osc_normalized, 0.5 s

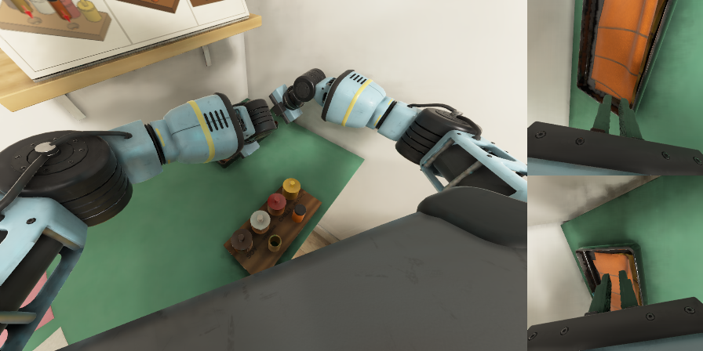R 728 -235 69, 53 33 -78, -69 -37 -62, 14. L 623 -50 72, 53 32 -78, -69 -37 -62, 14. Base. Head -19 54. Camera 196 -24 483, 55 -19 -81, -32 -95 0

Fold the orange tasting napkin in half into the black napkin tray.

[0.014, 0.010, 0.039, -0.012, 0.028, -0.002, 0.75, 0.014, 0.006, 0.030, -0.012, 0.026, -0.002, 0.75, 0.000, 0.000, 0.000, 0.000, 0.000]
